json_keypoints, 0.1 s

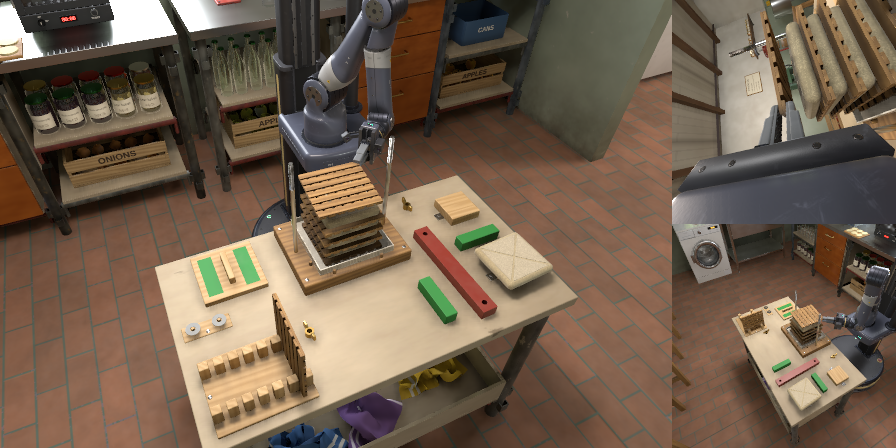R 409 -56 218, 71 -70 0, 0 0 -100, 10. Base. Camera 1377 -574 1055, -65 30 -70, 41 91 1
{"arm": {"points": [324.1, 28.8, 218.0, 409.3, -55.7, 232.7, 409.3, -55.7, 203.1]}, "base": [0.0, 0.0, 0.000]}

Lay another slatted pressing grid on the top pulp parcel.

{"arm": {"points": [323.6, 28.5, 215.1, 409.5, -55.1, 226.6, 409.6, -55.2, 206.3]}}
